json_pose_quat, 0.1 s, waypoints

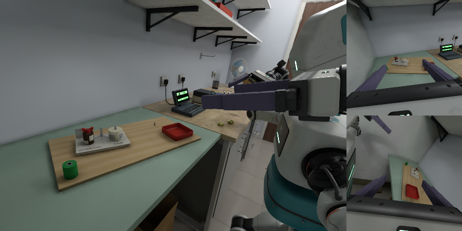R 308 -137 261, 51 79 -34, 85 -41 34, 128. L 308 294 328, 92 -26 -29, -25 -97 6, 128. Base. Camera 254 647 402, 41 -84 -36, -88 -47 9
{"right": {"position": [0.308, -0.137, 0.261], "rotation": [0.178, -0.636, -0.515, -0.546], "gripper": 0.128}, "left": {"position": [0.308, 0.294, 0.328], "rotation": [0.101, 0.797, -0.083, 0.589], "gripper": 0.128}, "base": [0.000, 0.000, 0.000]}

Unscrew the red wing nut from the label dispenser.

{"right": {"position": [0.309, -0.137, 0.260], "rotation": [0.179, -0.637, -0.515, -0.546]}, "left": {"position": [0.310, 0.293, 0.327], "rotation": [0.101, 0.798, -0.083, 0.588]}, "base": [0.036, -0.002, -0.115]}
